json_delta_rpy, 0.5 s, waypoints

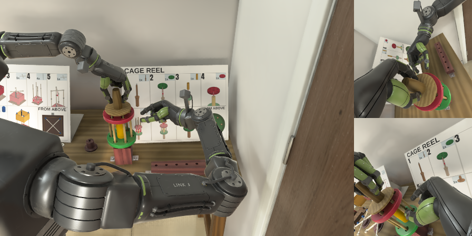R 526 -81 198, -41 85 -34, 90 43 -1, 13, tips 15 28 124, 15 68 126, 6 44 74, -10 40 66, -22 39 60. L 488 -4 271, -1 1 -100, -63 77 1, 22, tips 16 -28 124, 24 -67 125, 7 -65 125, -10 -41 58, -21 -40 53. Base. Camera -232 -503 836, 74 30 -60, 38 -93 1

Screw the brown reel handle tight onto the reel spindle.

{"right": {"position": {"x": -0.4, "y": 0.0, "z": -0.1}, "thumb": {"thumb_x": 0.2, "thumb_y": 0.2, "thumb_z": 0.0}, "index": {"index_x": 0.7, "index_y": 0.0, "index_z": -0.1}, "middle": {"middle_x": 0.0, "middle_y": 0.0, "middle_z": 0.1}, "little": {"little_x": 0.2, "little_y": 0.0, "little_z": 0.1}}, "left": {"position": {"x": 0.1, "y": -0.5, "z": 1.0}, "rotation": {"roll": -0.1, "pitch": 0.1, "yaw": -54.4}, "grip": 0.09, "thumb": {"thumb_x": -0.7, "thumb_y": -3.0, "thumb_z": -0.9}, "index": {"index_x": 0.1, "index_y": 2.2, "index_z": -0.5}, "middle": {"middle_x": 0.1, "middle_y": 1.8, "middle_z": -0.2}, "ring": {"ring_x": 0.1, "ring_y": -1.2, "ring_z": -1.4}, "little": {"little_x": -0.1, "little_y": -1.3, "little_z": -1.6}}, "base": {"forward": -0.1, "left": -0.2, "turn_left": 0.0}}
